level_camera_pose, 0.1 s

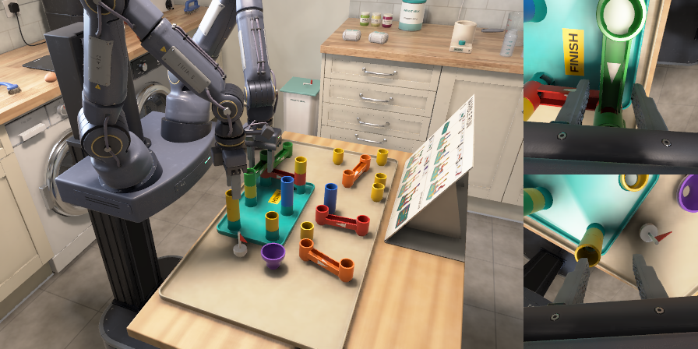R -81 604 867, 0 100 0, 27 0 -96, 49. L -15 666 1066, 0 100 0, -92 0 40, 47. Base. Camera 761, -1 55 84, 100 2 0
R480651467500600500527500404049 L496666516500600500408500540047 B500500500

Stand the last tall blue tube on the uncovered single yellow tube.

L496666516500600500408500540052
